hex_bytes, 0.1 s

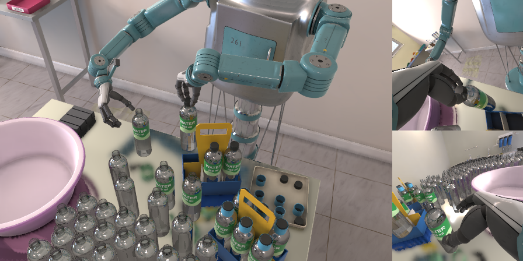R -241 835 909, 75 57 -33, -41 0 -91, 77, tips 15 1 124, 21 93 125, 5 92 125. L -8 696 836, 0 100 0, 57 0 -82, 21, tips 15 -29 124, 21 -64 125, 4 -65 125. Base. Camera 1003, 2 71 71, 100 -2 0

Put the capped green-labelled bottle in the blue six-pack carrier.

80080080080080080033880080080080080080080080080073688E79680380578FF02800800800800800800800800800800800800
